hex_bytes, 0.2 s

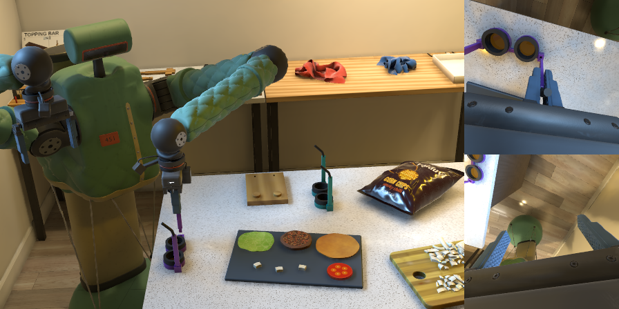R -468 612 1311, 0 100 0, -80 0 -60, 110. L -192 830 1381, 0 100 0, -2 0 100, 6. Base. Camera 936, -3 44 90, 100 6 0

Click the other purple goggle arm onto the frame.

8038088048008008000007FE7F0818800800800FF8800800800
